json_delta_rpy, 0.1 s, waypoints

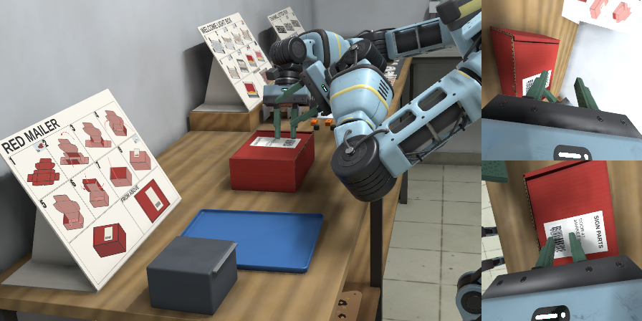R 555 -13 100, -3 43 -90, 100 3 -2, 28. L 522 80 185, 85 0 -53, 53 1 85, 52. Base. Camera 180 1463 541, 30 -90 -31, -95 -30 -6

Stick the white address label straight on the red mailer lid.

{"right": {"position": {"x": -0.4, "y": -6.2, "z": 25.6}, "rotation": {"roll": -0.1, "pitch": 0.2, "yaw": 0.5}, "grip": 0.62}, "left": {"position": {"x": -0.1, "y": 23.5, "z": 4.0}, "rotation": {"roll": -0.1, "pitch": 0.0, "yaw": 0.0}, "grip": 0.82}, "base": {"forward": 0.2, "left": -0.5, "turn_left": 0.0}}
